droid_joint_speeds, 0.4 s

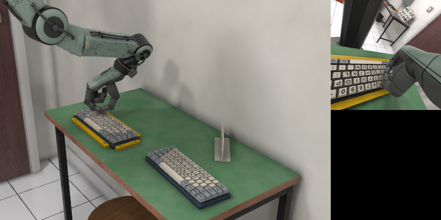R joints -37 29 47 26 -105 -137, 380 325 41, -5 0 -100, -100 9 5, 0, tips 22 47 128, 25 62 130, 8 52 82, -13 49 73. Torso joints 789. Base. Camera 506 -1043 650, 6 91 -41, 100 -7 1

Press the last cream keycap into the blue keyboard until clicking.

[0.03, -0.09, 0.09, 0.00, -0.04, -0.02, 1.00, 0.000, 0.000, 0.000, 0.000, 0.000, 0.000, 0.000, 0.000, 0.000, 0.000, 0.000, 0.000, 0.000, 0.000, 0.000, 0.000]
